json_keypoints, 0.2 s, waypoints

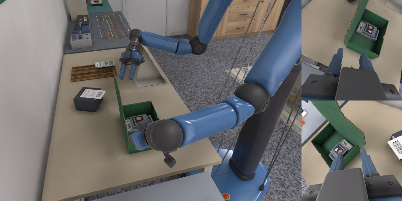R 572 -194 989, 40 68 -62, 79 -60 -15, 42. L 599 208 990, 15 -73 -66, -96 -27 7, 42. Base. Camera 688 701 1492, -21 -78 -58, -96 26 -1
{"right": {"points": [524.2, -275.6, 1063.4, 547.3, -175.5, 994.1, 596.2, -212.6, 984.5]}, "left": {"points": [580.7, 295.9, 1069.8, 569.1, 199.6, 992.7, 628.9, 216.1, 988.1]}, "base": [0.0, 0.0, 0.000]}

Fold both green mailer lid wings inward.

{"right": {"points": [553.9, -299.7, 1063.0, 557.8, -197.2, 993.4, 613.9, -223.0, 986.3]}, "left": {"points": [617.9, 288.2, 1069.7, 591.2, 193.0, 995.0, 653.1, 198.5, 991.7]}, "base": [0.0, -0.1, 0.000]}
